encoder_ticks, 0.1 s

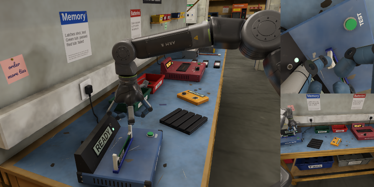R joints 1 38 52 78 149 -78 70, 486 293 110, 1 0 -100, -94 33 -1, 7, tips 0 0 147, 23 0 108, 0 23 108, -23 0 109. Camera -101 537 478, 83 -40 -38, -45 -89 -3
2064,2485,2644,2933,3748,1160,2846,7,0,0,147,23,0,108,0,23,108,-23,0,109

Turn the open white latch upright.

2066,2483,2646,2907,3752,1135,2832,4,0,4,144,23,0,108,0,24,108,-23,0,109
